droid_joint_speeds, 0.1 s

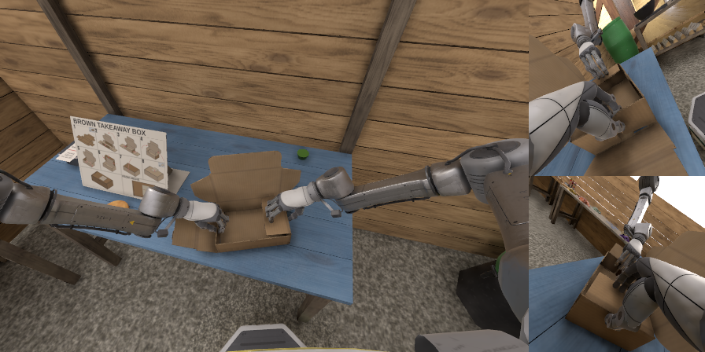R joints 60 51 -107 93 -7 21 57, 505 -81 88, -1 28 -96, -4 96 28, 53, tips 13 17 134, 25 85 135, 6 85 135, -11 84 131. L joints 59 56 -112 97 7 14 46, 493 145 53, -1 -19 -98, -12 98 -19, 0, tips 18 -46 134, 26 -58 131, 5 -60 131, -11 -35 101. Torso joints 870. Base. Camera 130 -5 765, 65 -3 -76, -5 -100 0

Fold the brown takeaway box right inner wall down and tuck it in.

[0.03, -0.01, -0.03, 0.01, -0.01, -0.04, 0.03, 0.65, 0.003, 0.011, 0.000, 0.000, -0.012, 0.005, 0.000, -0.010, 0.007, 0.000, -0.012, 0.000, 0.00, 0.00, 0.00, 0.00, 0.00, 0.00, 0.00, 1.00, 0.000, 0.000, 0.000, 0.000, 0.000, 0.000, 0.000, 0.000, 0.000, 0.000, 0.000, 0.000, 0.000, 0.000, 0.000, 0.00]
